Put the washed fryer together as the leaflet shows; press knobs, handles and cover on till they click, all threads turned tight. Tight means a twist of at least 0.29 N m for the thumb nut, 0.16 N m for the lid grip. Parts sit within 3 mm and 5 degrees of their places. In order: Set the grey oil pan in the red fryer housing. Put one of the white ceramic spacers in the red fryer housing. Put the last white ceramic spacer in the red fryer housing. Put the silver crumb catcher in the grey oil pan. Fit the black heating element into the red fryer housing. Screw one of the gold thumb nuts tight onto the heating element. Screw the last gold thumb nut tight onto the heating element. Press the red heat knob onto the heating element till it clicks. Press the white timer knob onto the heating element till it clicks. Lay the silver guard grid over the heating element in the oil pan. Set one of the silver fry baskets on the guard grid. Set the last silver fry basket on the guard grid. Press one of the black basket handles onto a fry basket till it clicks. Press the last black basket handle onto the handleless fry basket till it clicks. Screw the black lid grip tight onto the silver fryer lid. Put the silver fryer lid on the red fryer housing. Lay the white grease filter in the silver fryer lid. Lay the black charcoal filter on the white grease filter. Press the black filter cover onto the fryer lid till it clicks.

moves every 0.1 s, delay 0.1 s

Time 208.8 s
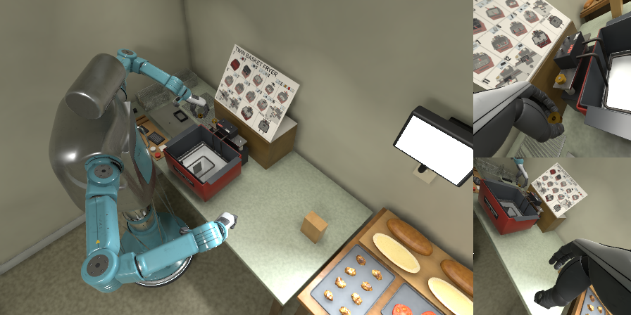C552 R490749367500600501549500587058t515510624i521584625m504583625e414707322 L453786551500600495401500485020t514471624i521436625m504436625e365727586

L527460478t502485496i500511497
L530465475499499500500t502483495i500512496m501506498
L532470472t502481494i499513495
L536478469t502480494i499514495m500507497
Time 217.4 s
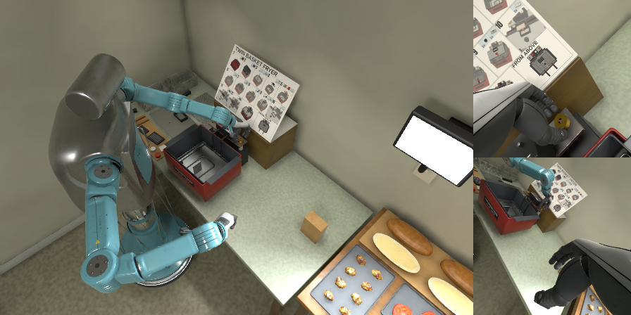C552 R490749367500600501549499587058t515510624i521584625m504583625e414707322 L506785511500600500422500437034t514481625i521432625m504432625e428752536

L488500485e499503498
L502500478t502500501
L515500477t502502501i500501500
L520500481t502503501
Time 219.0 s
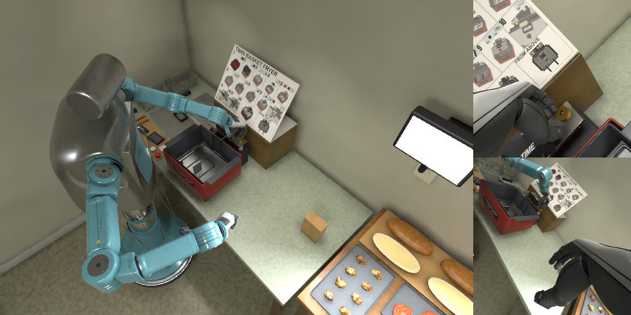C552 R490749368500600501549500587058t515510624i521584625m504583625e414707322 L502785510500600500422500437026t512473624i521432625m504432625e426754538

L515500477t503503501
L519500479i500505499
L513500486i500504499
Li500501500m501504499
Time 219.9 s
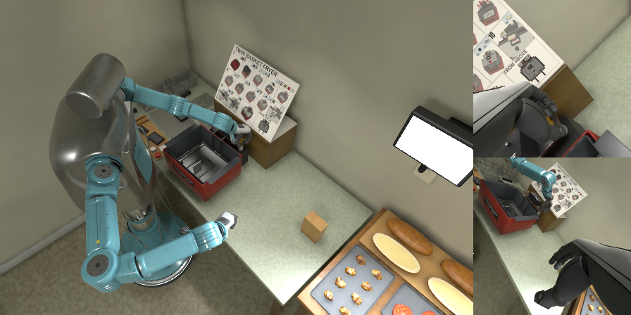C552 R490749367500600501549500587058t515510624i521584625m504583625e414707322 L508785501500600500422500437028t515475625i521432626m505432625e431751530

L511500521
L504500517
L494500506
L489501507
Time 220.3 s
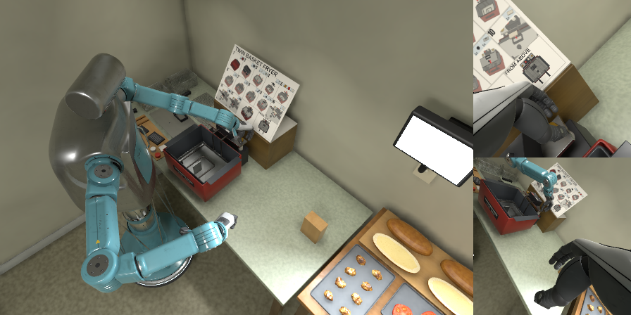C552 R490749367500600501549500587058t515510624i521584625m504583625e414707322 L510785506500600500422500438031t517478625i521432626m504432625e431750532

L490501511t496497499
L494501515
L497501515t493494499
L490500508t494490498
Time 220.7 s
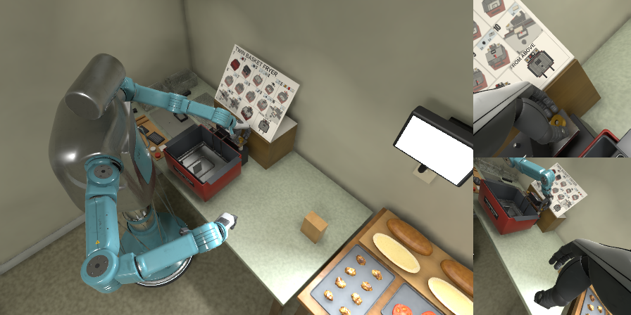C552 R490749367500600501549499587058t515510624i521584625m504583625e414707322 L507785509500600500422500438034t519481625i521432626m504432625e428752535

L482500498t496488498
L488500485t500493499
L502500477t502500500
L515500477t503503501
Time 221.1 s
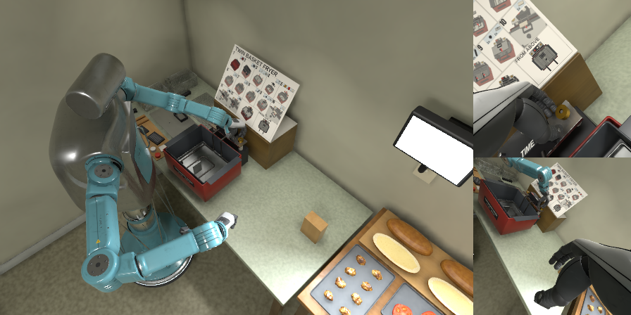C552 R490749368500600501549500587058t515510624i521584625m504583625e414707322 L502785509500600500422500437025t512471623i521431626m504432625e426754537

L520500481
L519500497i500504499
L515500514i500501499m501503499e505491505
L504500516t500501500
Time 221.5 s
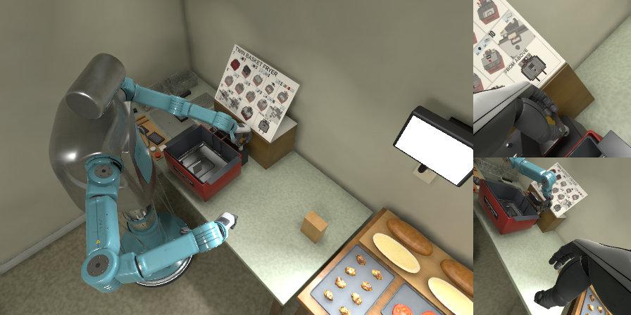C552 R490749367500600501549500587058t515510624i521584625m504583625e414707322 L509785503500600500422500437027t515474624i521432625m504431625e431751530

L494500507i500499500
L489500507
L489500511t495498499
L494501515t494498499
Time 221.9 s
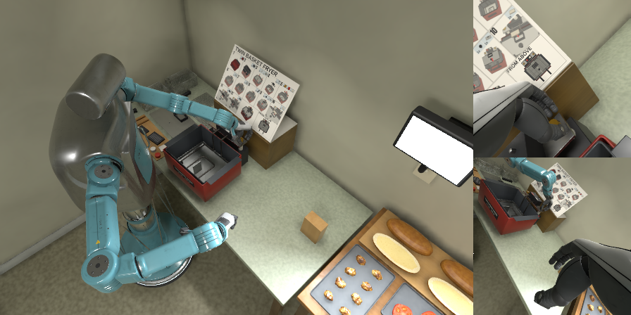C552 R490749367500600501549499587058t515510624i521584625m504583625e414707322 L508785507500600500422500438029t520476625i521432625m504432625e430751534

L498501515t493495499
L490500508t493491499
L481500498t496489498
L488500485t499493499
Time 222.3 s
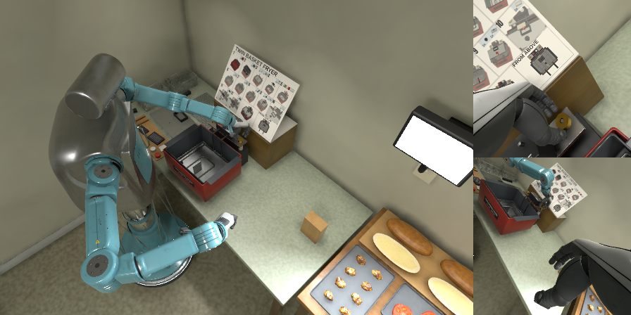C552 R490749367500600501549499587058t515510624i521584625m504583625e414707322 L505785511500600500422500437031t513478625i521432625m504432625e427752538

L502500478t502500500
L515500477t503502501
L520500481i500505500
L519500497i500504500
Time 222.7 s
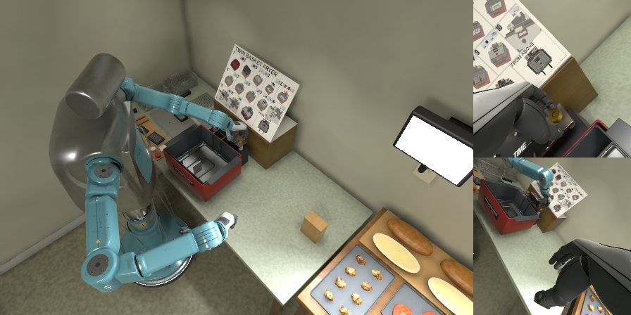C552 R490749368500600501549500587058t515510624i521584625m504583625e414707322 L505785505500600500422500437029t513473624i521429626m504430626e429753533

L515500514t501501500i500501500
L504500515
L494500507
L489500507
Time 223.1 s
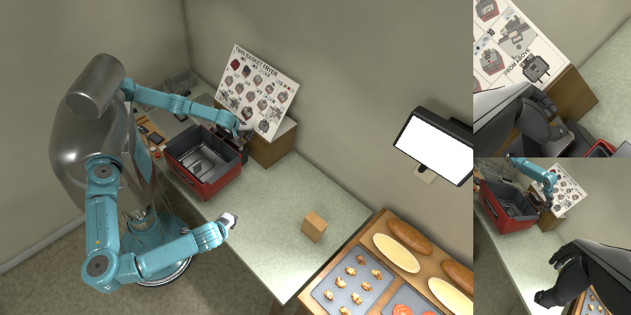C552 R490749367500600501549500587058t515510624i521584625m504583625e414707322 L510785506500600500422500438030t517477625i521432625m504432625e431750531

L489501511t496498500e493502515
L494501515t494498500e495500514
L498500515t493495499
L490501508t493491498
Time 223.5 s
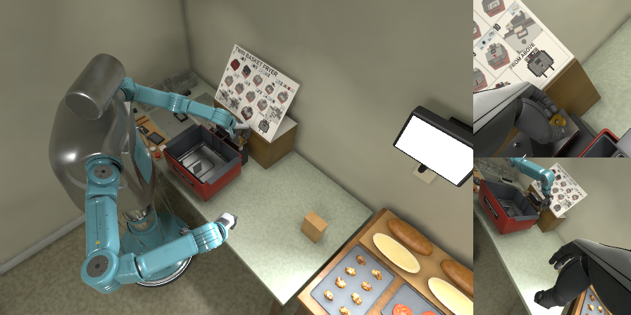C552 R490749367500600501549499587058t515510624i521584625m504583625e414707322 L507785509500600500422500438034t519481625i521432625m504432625e429751536

L482500498t496489498
L488500485t500494499
L502500478t502500500
L515500477t503502501
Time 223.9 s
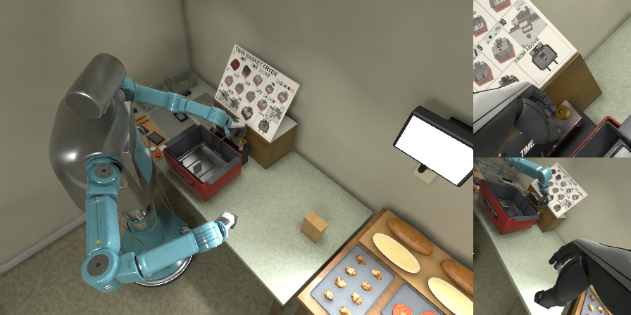C552 R490749368500600501549500587058t515510624i521584625m504583625e414707322 L502785509500600500422500437025t512472624i521431626m504432625e426754537

L519500479
L513500486i500504500
Lt501501500i500501500
hold
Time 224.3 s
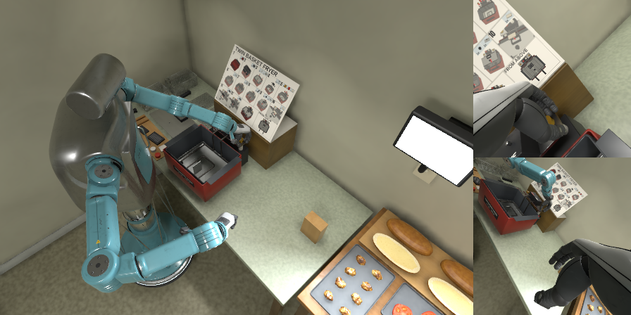C552 R490749367500600501549500587058t515510624i521584625m504583625e414707322 L508785501500600500422500437027t515474625i521432625m504431625e431751529

L500500500
L501500501i500499500
L507500511
L510500520
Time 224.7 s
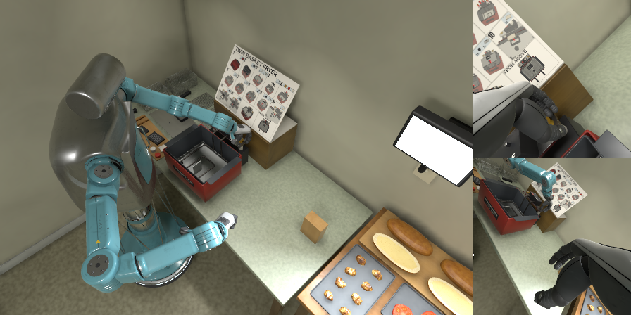C552 R490749367500600501549500587058t515510624i521584625m504583625e414707322 L508785501500600500422500437027t515475624i521432626m504432625e431751529

L503500516
L494500507
L489500507
L490500511t496497500
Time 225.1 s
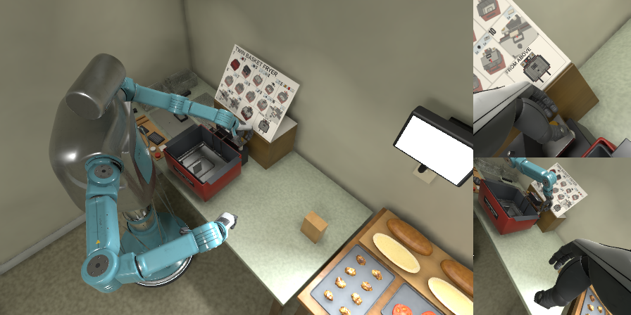C552 R490749367500600501549500587058t515510624i521584625m504583625e414707322 L509785506500600500422500438030t518477625i521431626m504432625e430751532

L495501515t494497499
L498501515t493494499
L489501508t493490498e494502512
L481500498t496488498
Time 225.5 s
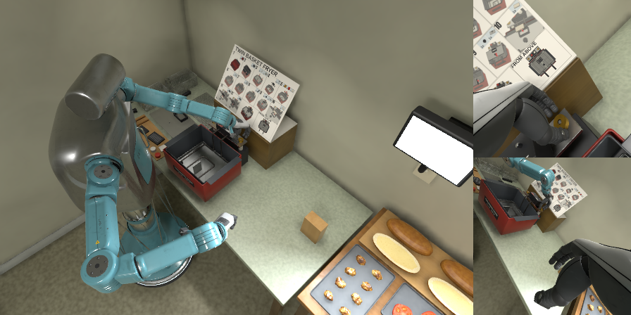C552 R490749367500600501549499587058t515510624i521584625m504583625e414707322 L506785510500600500422500438036t515483625i521431626m504432625e428752536

L488500485t500493499
L503499478t502500500
L515500477t503503501
L520500481i501505499
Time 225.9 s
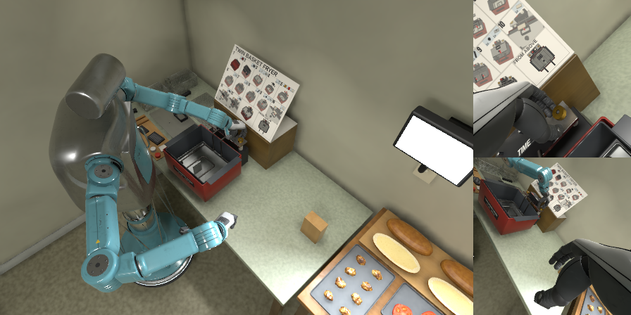C552 R490749367500600501549500587058t515510624i521584625m504583625e414707322 L503785507500600500422500437027t513472624i521428626m504432625e427753536

L519500497
L515500514i500501500
L504500515
L493500507
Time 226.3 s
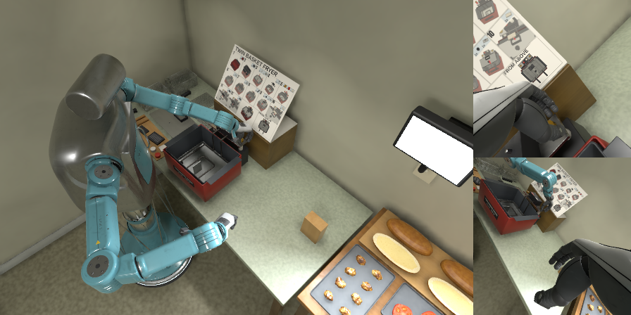C552 R490749367500600501549499587058t515510624i521584625m504583625e414707322 L510785505500600500422500437027t515475625i521432625m504432625e431750531

L489500507
L490501511t496498499
L494501515
L497501516t494495499
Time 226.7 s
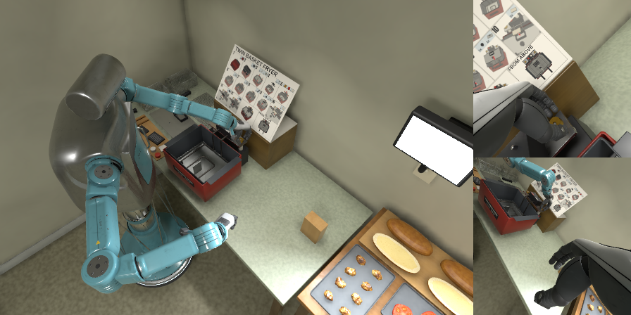C552 R490749367500600501549499587058t515510624i521584625m504583625e414707322 L507785507500600500422500438031t519478625i521432626m504432625e429752534

L490500508t494491498
L482500498t496489498
L488500485t499493499e498502498
L502500478t502500500
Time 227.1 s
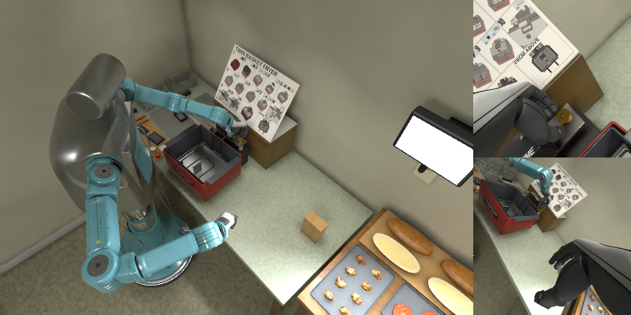C552 R490749368500600501549500587058t515510624i521584625m504583625e414707322 L503785510500600500422500437027t513474624i521432626m504432625e426754538

L515500477
L520501481t502503501
L519500497i500504499
L515500514i500501500
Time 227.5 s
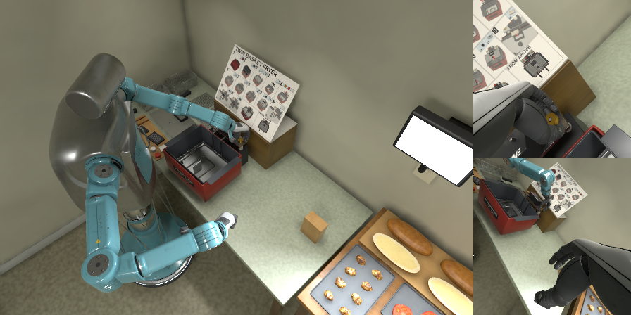C552 R490749367500600501549500587058t515510624i521584625m504583625e414707322 L507785503500600500422500437028t515474624i521431626m504429626e430751531

L504500515
L494500507
L489500507
L489500511t496498499
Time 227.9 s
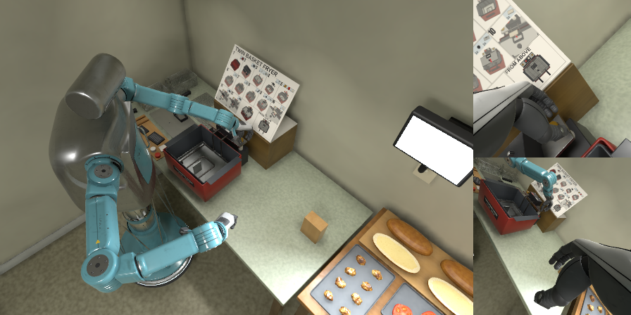C552 R490749367500600501549500587058t515510624i521584625m504583625e414707322 L509785506500600500422500438029t518476625i521432626m504432625e430750532

L494501515t494497499
L498501516
L490500508t494491499
L481500498t497489498
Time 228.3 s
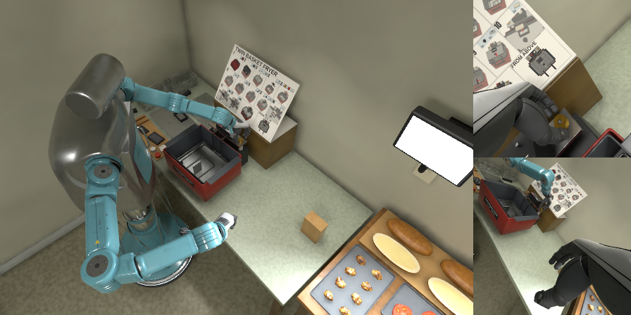C552 R490749367500600501549499587058t515510624i521584625m504583625e414707322 L506785510500600500422500438035t515482625i521432626m504432625e428752536

L488501485
L502500478t502500500
L515500477e515492480
L519500479t502503501
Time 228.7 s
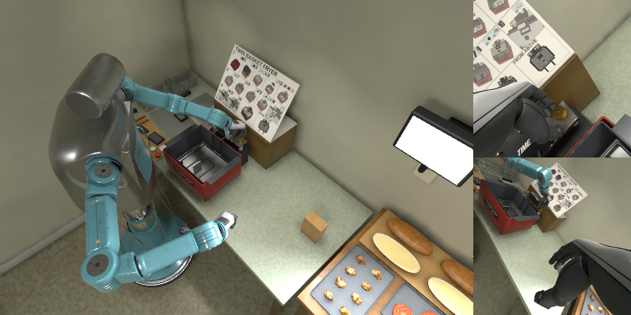C552 R490749368500600501549500587058t515510624i521584625m504583625e414707322 L503785507500600500422500437027t513472623i521428626m504432625e427754535

L513500486i500504499
L505499493i500501499
hold
L500500501i500499500
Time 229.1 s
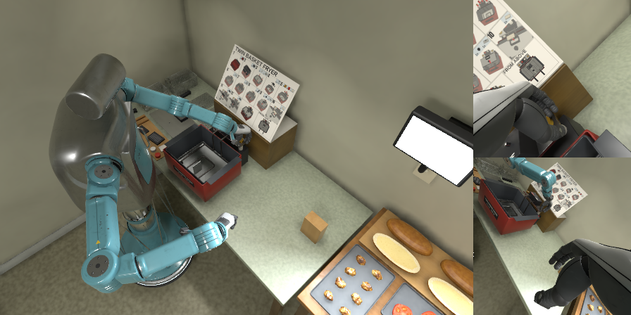C552 R490749367500600501549500587058t515510624i521584625m504583625e414707322 L508785501500600500422500437027t515474624i521433625m504432625e431751529

L501501502
L506500511
L510500520
L503500516
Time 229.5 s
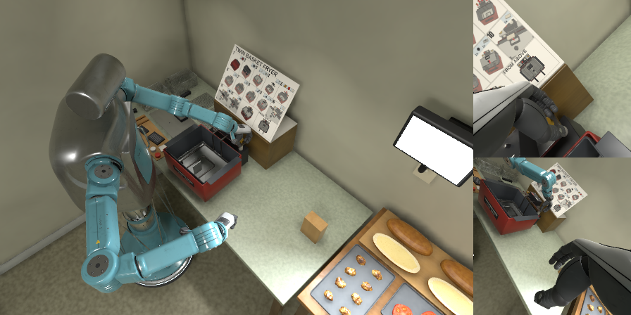C552 R490749367500600501549499587058t515510624i521584625m504583625e414707322 L509785503500600500422500437028t515475624i521432625m504432625e431751530

L494500507
L489500507
L490501511t496497499
L494501515
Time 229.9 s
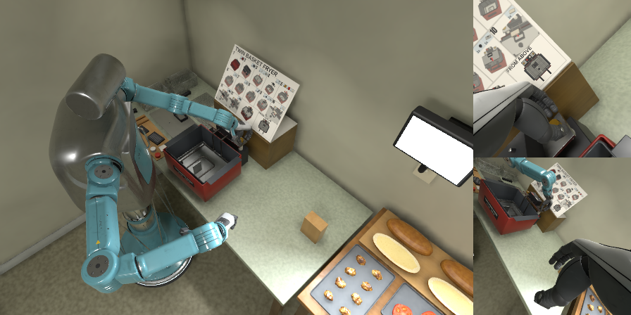C552 R490749367500600501549499587058t515510624i521584625m504583625e414707322 L508785507500600500422500438030t519477625i521432625m504432625e430751533

L498500515t494494499
L490500508t494490499
L481501498t496488498
L488501485t499492499
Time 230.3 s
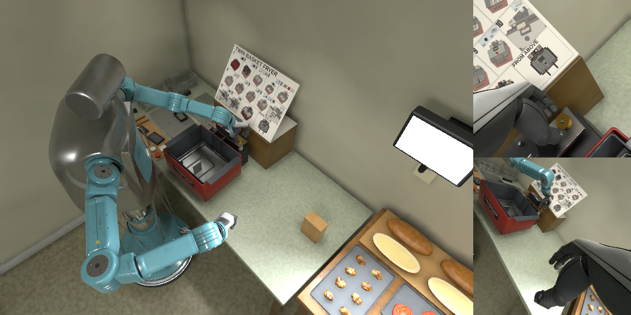C552 R490749367500600501549499587058t515510624i521584625m504583625e414707322 L505785511500600500422500437031t513478625i521432625m504432625e427752537

L503500478t502500500
L515500477t503503501e515491480
L518500479
L513499486i500504500
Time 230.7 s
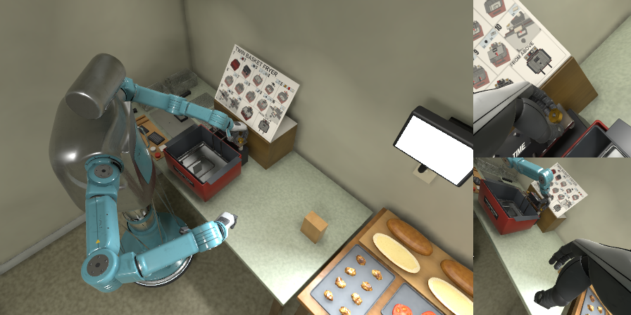C552 R490749368500600501549500587058t515510624i521584625m504583625e414707322 L505785505500600500422500437028t514472624i521429626m504430625e429753533

Li500501500
hold
hold
hold
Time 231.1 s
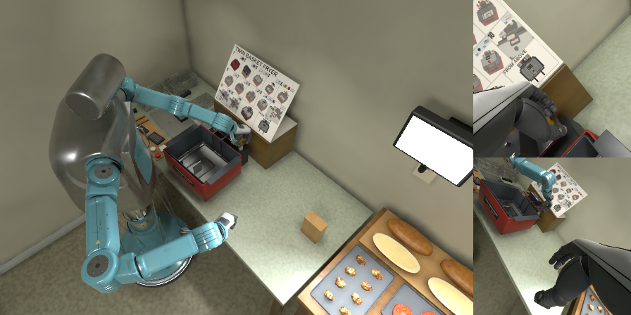C552 R490749367500600501549500587058t515510624i521584625m504583625e414707322 L508785501500600500422500437027t515474625i521432625m504432625e431751529

L500500499
L500500499
hold
hold
L499499505
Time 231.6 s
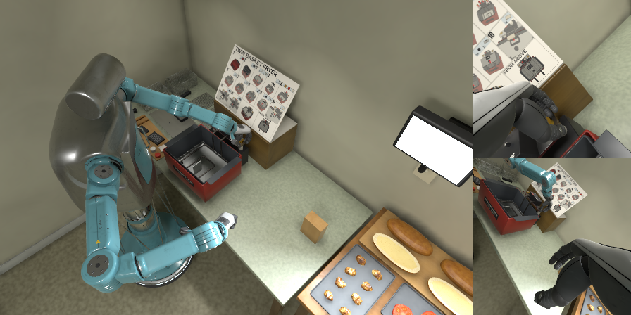C552 R490749367500600501549500587058t515510624i521584625m504583625e414707322 L508785501500600500422500437027t515474625i521432625m504432625e431751529

L498498511
L495499514
L493500512
L494500507
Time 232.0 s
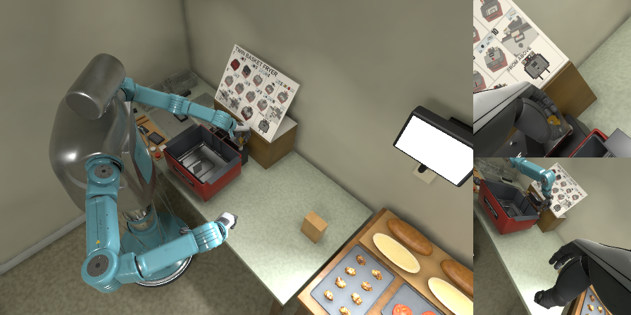C552 R490749367500600501549500587058t515510624i521584625m504583625e414707322 L506785505500600500422500437027t515474625i521432625m504432625e430751532

hold
hold
hold
L501501500500499500500t500495500i500505500m500504500
hold
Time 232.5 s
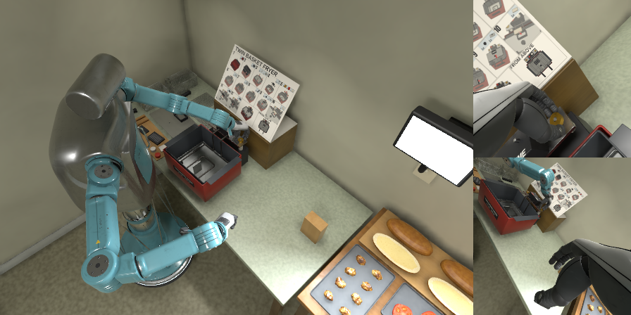C552 R490749367500600501549500587058t515510624i521584625m504583625e414707322 L505785506500600500422500437027t515474625i521432625m504432625e429752534

L501500500500501500500t500495500i500505500m500504500
L500500500500504500500t501491497i500505498m500502499
L500500501500512500500t503472489i499517493m500508496
L500500501500519500500t506458478i499526488m500513494
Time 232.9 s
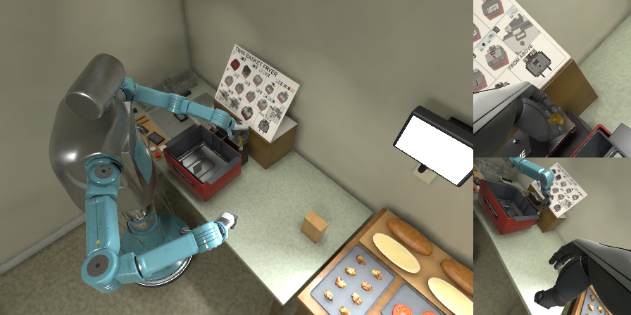C552 R490749367500600501549500587058t515510624i521584625m504583625e414707322 L506785506500600500420500440020t515471625i521436625m504435625e429752535

L500500502500522500500t505457478i499526488m501514494
L500499502500523500500t505456476i500528487m501514494
L500499503500523500500t503457476
L500499503500522499500t501460479i500526488m501512495e493494519
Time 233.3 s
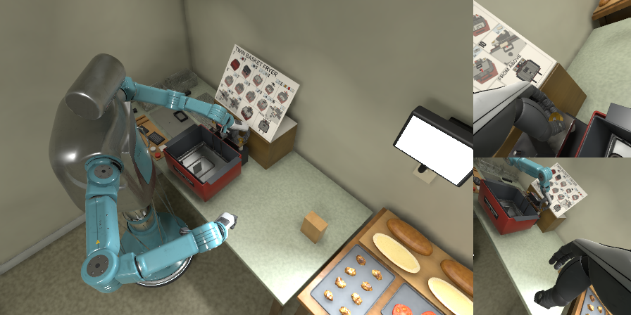C552 R490749367500600501549499587058t515510624i521584625m504583625e414707322 L505785506499600500405500469016t519469624i520437624m504437624e425752541

L501499503500522499500t499464482i500524490m501510496
L501499503500521500500t498468486i499521492m501509497
L502499503500513500500t497472488i495515494m500508497
Lt498478491i492505498m500507497
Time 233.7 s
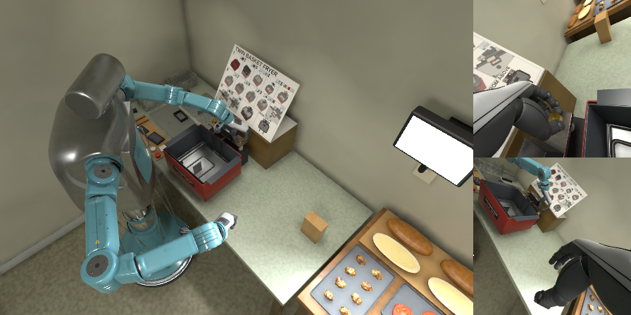C552 R490749367500600501549499587058t515510624i521584625m504583625e414707322 L505785506500600500400500499013t517467624i527443623m504435625e423750548

Lt498482493i496504498m501506497
Lt498485495i498504499
L502499507500502500500t498486495m501507497
L502500507501515500500t499480493i498509497m501509497
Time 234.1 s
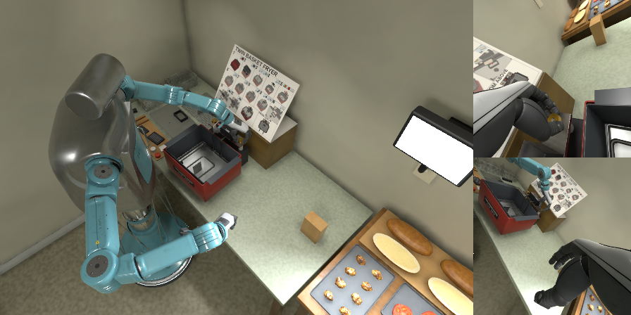C552 R490749367500600501549499587058t515510624i521584625m504583625e414707322 L505785505500600500400500501016t516468624i522440624m504435625e423750549

L503500507501526500500t499477491i498511496m501510496
L503499507500521499500t498473489i498513495m501511496
L503499507t498472488i499514494
Lt497472488
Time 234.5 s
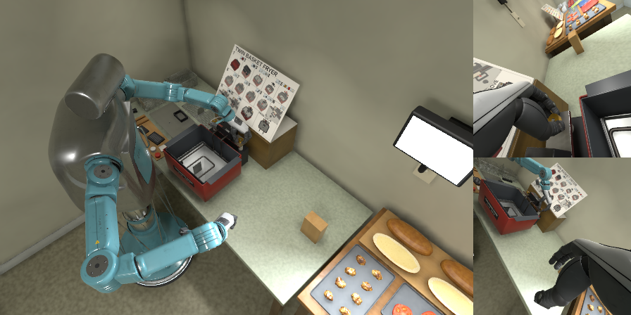C552 R490749367500600501549499587058t515510624i521584625m504583625e414707322 L505785505500600499404500528015t518468624i522441624m504436625e422748552

Lm501511495
Lt496473488i498512495
Lt497482494i498508497m501507497
L503499506501500500500t499496499i499502500m500502500
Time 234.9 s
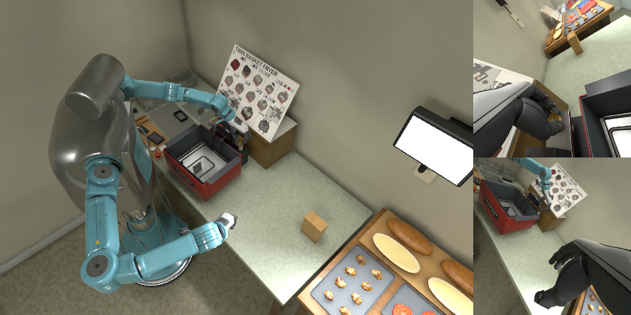C552 R490749367500600501549499587058t515510624i521584625m504583625e414707322 L505785505500600499404500529014t518468624i523441624m504436624e422748552

Lt500501500i500499500m500499500
L503500507501498500500t500501500i500499500m500498500
L503500507501497500500t499501500i500499500m500498500
L502500507501497500500t498501500i500498500m500497500
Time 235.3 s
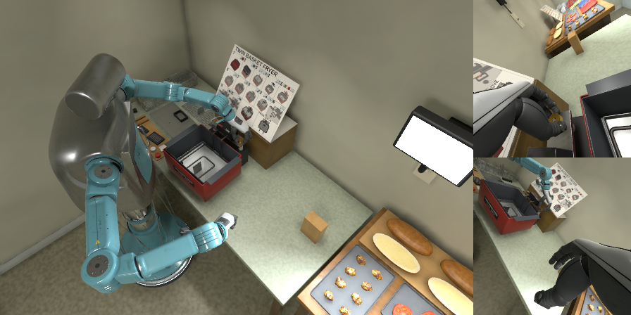C552 R490749367500600501549499587058t515510624i521584625m504583625e414707322 L505785506500600499404500528019t521471624i523439624m504434625e422748552

L502500507501497500500t497502499m500498500
Lt496501499i500500499m500499500
Lt496500499
Lt497498499i499502499m500501500
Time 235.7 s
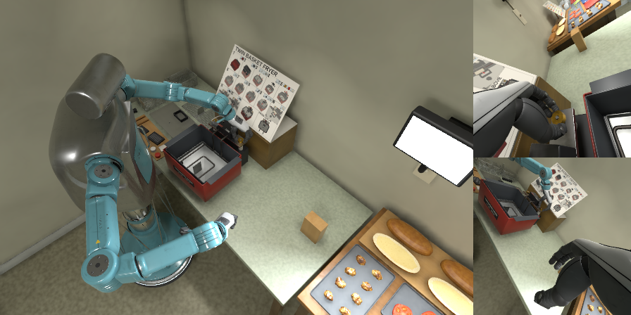C552 R490749367500600501549500587058t515510624i521584625m504583625e414707322 L506785508500600500403500525025t518474624i523435625m504432625e422748552

Li499502499
hold
Lt500498500i500503499
Lt498503501i498497501
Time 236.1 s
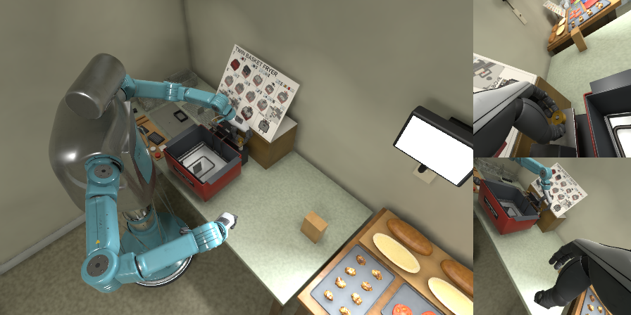C552 R490749367500600501549500587058t515510624i521584625m504583625e414707322 L506785508500600500403500525024t516473623i523435624m504433625e422748552

Lm500504500
Lt499503501i498497501
Lm500504500
Li500499500m500504500
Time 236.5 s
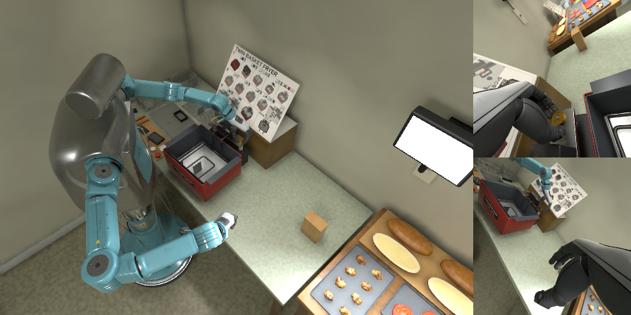C552 R490749367500600501549500587058t515510624i521584625m504583625e414707322 L506785508500600500403500525027t515476624i521432625m504436625e422748552

Lm500504500
Lm500504500
Lm500504500
Lm500504500
